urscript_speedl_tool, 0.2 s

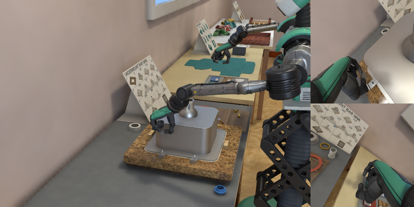R 384 529 2030, -1 100 -1, -91 0 41, 13, tips 17 27 107, 17 67 108, 6 43 74, -10 40 66, -21 39 59. L 27 606 1254, 0 100 0, 88 0 -48, 8, tips 17 -30 107, 18 -62 108, 7 -45 65, -10 -42 58, -22 -41 53. Base. Camera 1513, 0 36 93, 100 0 0

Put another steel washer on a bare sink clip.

speedl(in_tool([0.000, 0.000, 0.000, 0.00, 0.00, 0.00]), a=5) # right
rq_move(219) # right
set_thumb([0.000, 0.000, 0.000]) # right
set_index([0.000, 0.000, 0.000]) # right
set_middle([0.000, 0.000, 0.000]) # right
set_ring([0.000, 0.000, 0.000]) # right
set_little([0.000, 0.000, 0.000]) # right
speedl(in_tool([-0.045, 0.018, 0.166, 0.00, 0.00, 0.00]), a=5) # left
rq_move(255) # left
set_thumb([0.000, 0.000, 0.000]) # left
set_index([0.000, 0.000, 0.000]) # left
set_middle([0.000, 0.000, 0.000]) # left
set_ring([0.000, 0.000, 0.000]) # left
set_little([0.000, 0.000, 0.000]) # left
set_base([0.000, 0.000, 0.00])
